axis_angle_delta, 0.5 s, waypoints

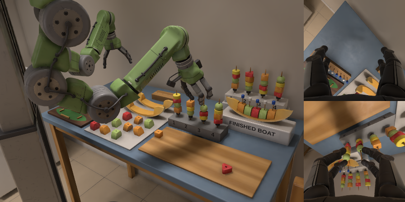R 502 -163 177, 39 4 -92, -10 99 0, 37, tips 18 -27 146, 18 26 146, -18 26 146, -18 -27 146. L 363 479 175, 15 14 -98, 94 -31 10, 126, tips 18 74 147, 18 -74 147, -18 -74 147, -18 74 147. Base. Camera 37 -910 583, 31 85 -43, 92 -38 -8

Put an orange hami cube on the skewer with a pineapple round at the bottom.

right position: -6.1 2.6 -2.8; rotation: 0.00 0.01 -1.00 33.5; gripper: 3.7; thumb: 0.0 0.0 0.0; index: 0.0 -0.1 0.0; middle: 0.0 -0.1 0.0; ring: 0.0 0.0 0.0
left position: 0.0 0.0 0.0
base: 0.0 0.0 0.0
